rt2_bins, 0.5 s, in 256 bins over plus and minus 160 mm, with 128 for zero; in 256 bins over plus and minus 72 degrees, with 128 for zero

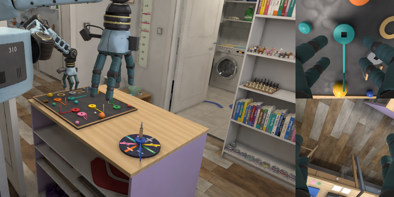R 562 -93 1219, 0 0 -100, 0 100 0, 112, tips 19 -66 131, 19 66 131, -19 66 131, -19 -66 131. L -99 685 879, 0 0 -100, -91 42 0, 46, tips 19 31 130, 19 -31 131, -19 -31 131, -19 31 131. Base. Camera 791 -602 1400, -25 90 -35, 95 30 9

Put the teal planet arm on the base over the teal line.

0 128 128 128 128 128 128 0 128 128 128 128 128 128 128 128 128 128 128 128 129 128 104 128 128 128 148 128 128 128 128 128 128 128 128 128 128 128 128 128 128 128
